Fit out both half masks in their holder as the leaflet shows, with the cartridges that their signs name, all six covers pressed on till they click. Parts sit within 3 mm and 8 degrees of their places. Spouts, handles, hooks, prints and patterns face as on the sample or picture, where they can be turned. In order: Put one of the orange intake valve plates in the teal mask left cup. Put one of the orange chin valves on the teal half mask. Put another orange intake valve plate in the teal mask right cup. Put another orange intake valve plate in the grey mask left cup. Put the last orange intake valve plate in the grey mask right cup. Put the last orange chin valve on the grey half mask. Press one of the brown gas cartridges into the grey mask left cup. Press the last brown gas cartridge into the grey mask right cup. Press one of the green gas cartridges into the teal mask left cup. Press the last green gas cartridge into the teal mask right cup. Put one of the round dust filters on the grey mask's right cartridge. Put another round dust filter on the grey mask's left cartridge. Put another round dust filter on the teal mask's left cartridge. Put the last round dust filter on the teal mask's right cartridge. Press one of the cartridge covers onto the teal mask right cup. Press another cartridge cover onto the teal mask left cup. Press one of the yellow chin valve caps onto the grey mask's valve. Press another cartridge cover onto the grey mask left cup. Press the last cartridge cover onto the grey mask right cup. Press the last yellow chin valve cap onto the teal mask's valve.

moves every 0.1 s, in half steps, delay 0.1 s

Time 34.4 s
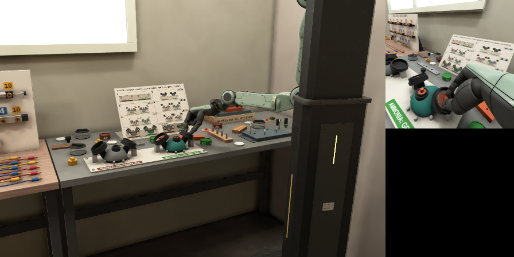C516 R496621668455587478431482570005t519538649i521571651m508553579r487550570e619570618

R524480546500500497500t500495499i499507499m500498505r500499506
R527486570504496493500m500499505r500499506
R528490589509494489500t500498500m500499504r500499505
R528494597512492486500m500500503
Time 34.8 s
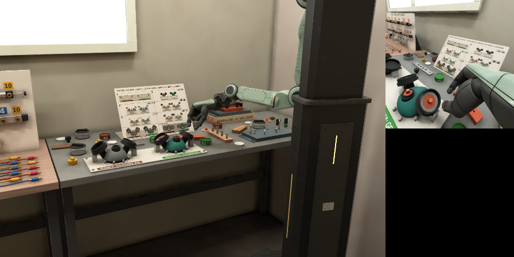C516 R502618680458588479429482568012t519534648i521577650m508552585r487549577e618570619

R529498599513490482500m499500503r500500502
R529498599515490481500
R528500597515490478500t500501500m500501502r500500501
R528504597515490478500
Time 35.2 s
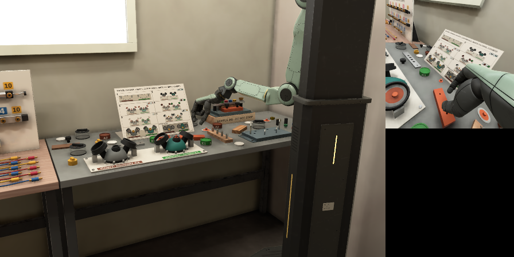C516 R509617702471595486422485561012t519534649i520578650m508552588r487548579e610569629

R526508599515488478500
R525512597513488479500
R526518596513490479500
R526526593512490481500
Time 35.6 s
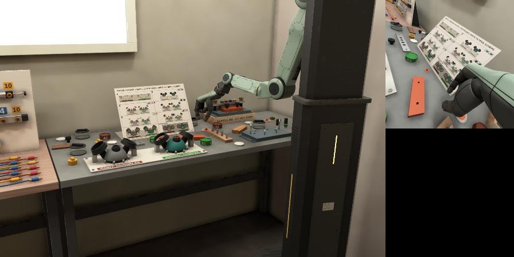C516 R516620724488599494415493552012t519535649i520578650m508552589r487548580e601565644

R525532589509492483500
R523538574508494488500
R518540557
R512534533503500497500
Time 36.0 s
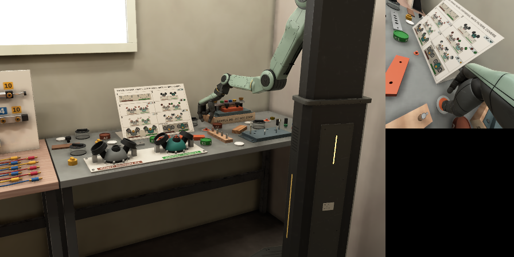C516 R522628743499600499411500546012t519535649i520578650m508552589r487548580e595558659

R505524514
R503514503
hold
hold
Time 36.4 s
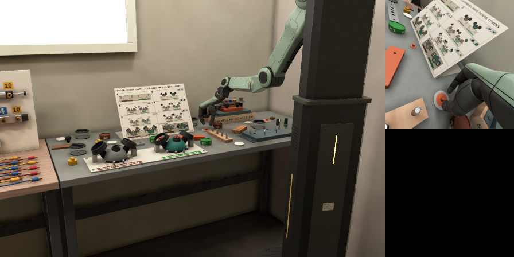C516 R523633746500600500412500547012t519535649i520578650m508552589r487548580e593555664

hold
R497510500
R497520500
R497524500
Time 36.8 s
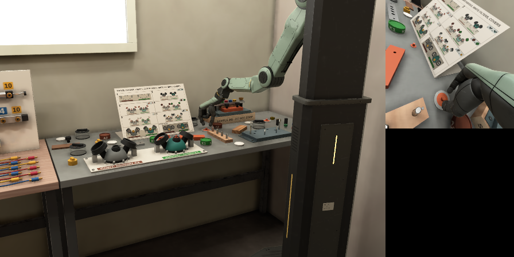C516 R523634746500600500412500547012t519535649i520578650m508552589r487548580e593555664

R499524501t500502500i500499500
R499520501t500506500i500496500
R500514500
Rt500505500i500495500
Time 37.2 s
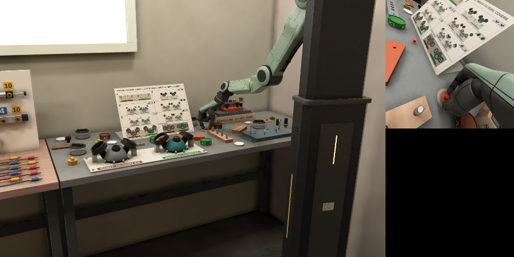C516 R522639746500600500412500547007t519538649i521576650m508552589r487548580e592554666

Rt500505500i500495500
Rt500505500
Rt500503500i501495500
Rt500502499i500499499
